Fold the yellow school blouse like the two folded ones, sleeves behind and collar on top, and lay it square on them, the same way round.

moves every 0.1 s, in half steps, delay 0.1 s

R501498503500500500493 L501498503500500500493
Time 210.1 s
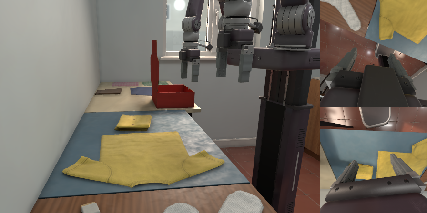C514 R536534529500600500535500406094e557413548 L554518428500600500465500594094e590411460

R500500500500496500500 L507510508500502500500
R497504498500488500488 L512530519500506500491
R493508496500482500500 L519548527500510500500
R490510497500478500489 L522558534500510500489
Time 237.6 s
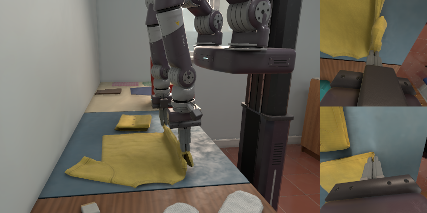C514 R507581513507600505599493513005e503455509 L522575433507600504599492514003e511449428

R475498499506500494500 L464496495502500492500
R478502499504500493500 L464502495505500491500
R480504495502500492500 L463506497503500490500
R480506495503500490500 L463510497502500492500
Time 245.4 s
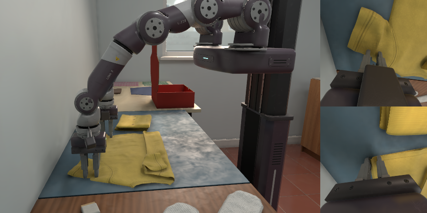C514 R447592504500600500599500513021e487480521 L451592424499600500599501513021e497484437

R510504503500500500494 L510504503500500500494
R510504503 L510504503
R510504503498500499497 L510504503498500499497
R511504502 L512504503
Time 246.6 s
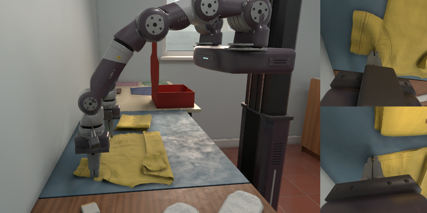C514 R449592504500600499599500513006e487479521 L453592424500600501599500514002e497482437

hold
R502498501 L502498501
hold
hold
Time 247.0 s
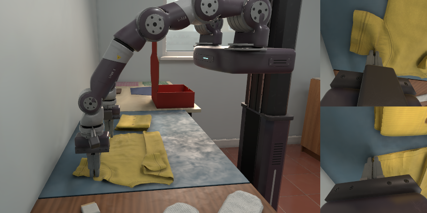C514 R450592504500600499599500513006e487479521 L453592424499600500599501514005e497482437

hold
hold
R502500501500500500495 L502500501500500500495
R502502501
hold
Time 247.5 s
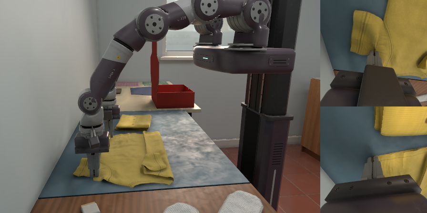C514 R449592504500600499599500513004e487479521 L453592424500600500599500514002e497482437

hold
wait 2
R503494502 L503492502
R505486503 L506482501
R506480501 L508474502
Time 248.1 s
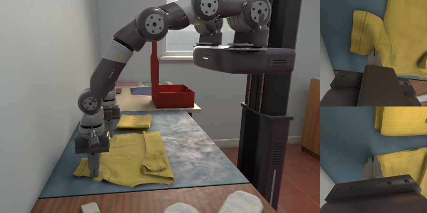C514 R450592504500600499599500513003e487478521 L453592424500600501599500514002e497481437

R508478502 L511472502
R509478501 L512472503
R512478503502500501500 L512472503
R512480503501500503500 L515472502
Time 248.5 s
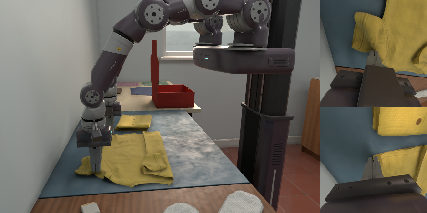C514 R451588504500600499599500513003e487473521 L455587424499600500599501514002e497475437

R512480503 L517474503
R517482503498500503500 L519476504499500502500
R521482503498500503500 L521476503498500503500
R523482504497500505500 L526474503497500505500
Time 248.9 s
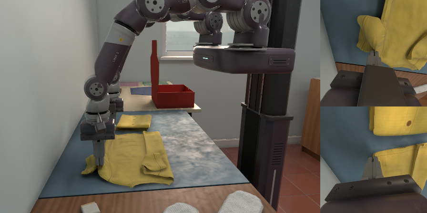C514 R453584505498600499599502513003e488467520 L458582425499600500599501513002e497467437

R523484504497500505500 L528476504497500505500
R516490505 L520486505498500503500
L508494502
hold
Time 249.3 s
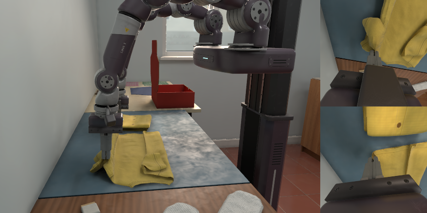C514 R457581505495600497599506514003e489462520 L463578425495600498599505513002e499460437

hold
R502498501
hold
hold
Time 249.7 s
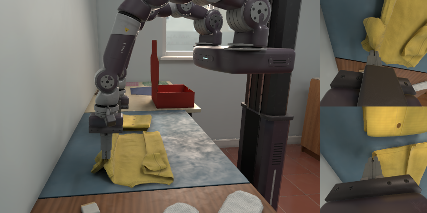C514 R457581505495600498599505514003e489462520 L463578425495600498599505513002e499460437

R503498499
R503498499 L503498499
hold
L502498501
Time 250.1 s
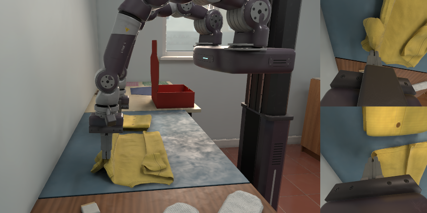C514 R458581505495600498599505514003e489462520 L463578425495600498599505513002e499460437

hold
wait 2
R512494503498500503500 L517490503501500503500
R525490505499500506500 L529484505499500506500
R531490506498500508500 L535482507498500508500
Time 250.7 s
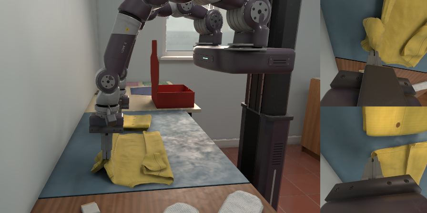C514 R458581505494600497599506514003e490461520 L464577425495600498599506513002e499459437

R529492505496500507500 L537486508499500506500
R528496504496500507500 L536494505498500508500
R528500504496500507500 L534500506498500508500
R529502503495500509500 L534502506497500510500
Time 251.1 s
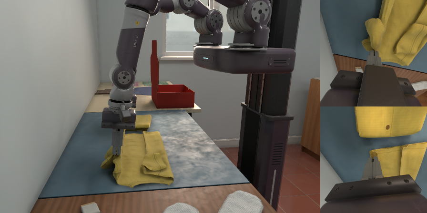C514 R464580506489599495598512513003e492457519 L471575426489599497598511513002e502453436

R528504504495500509500 L535504507497500510500
R529506505495500509500 L535508507497500510500
R528508504495500509500 L534510506497500510500
R525508505496500507500 L532510505497500510500
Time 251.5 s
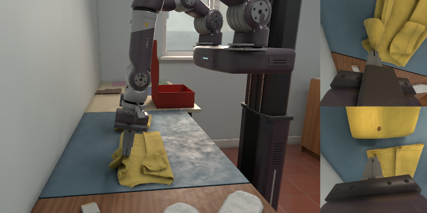C514 R470581507483598491597518513003e493457519 L478576427482598494597518513002e504452436

R525508505496500507500 L530510504497500510500
R521508503495500509500 L526512503497500510500
R520510505495500509500 L523514504498500508500
R519510504496500507500 L522518506498500508500
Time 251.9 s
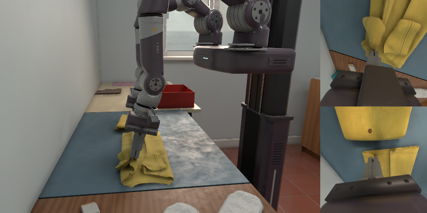C514 R474583507478597488596524512003e495459518 L484579428475597492596525512002e505454436

R517510503496500507500 L519518504496500507500
R514512504496500507500 L517518503496500507500
R514514504496500507500 L516518505499500506500
R512512503497500505500 L514518504499500506500
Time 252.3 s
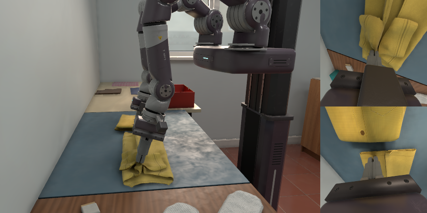C514 R477585508473595486595529512003e495462517 L487582428471595490595530512002e505459435

R512510503497500505500 L512516503497500505500
R508506502 L508510502
hold
hold
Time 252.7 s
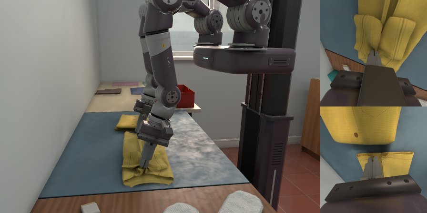C514 R480588508469594484594533511003e496465517 L490587429468594489594534511002e506464435

hold
hold
hold
R499500502
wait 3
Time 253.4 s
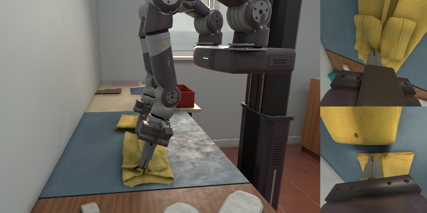C514 R479588508470594484594532511003e496465517 L490587429468594489594533511002e506464435

R502502501 L506502501
R503504502 L511504502
R504506505 L514506504
R504506505500500500519 L512506503500500500521
L508504502
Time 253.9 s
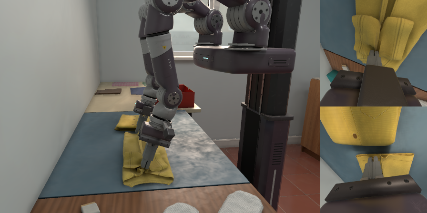C514 R480589508470594484594532511003e496466517 L491588429468594489594533511002e506465435

hold
hold
hold
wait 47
R505482503 L510480503
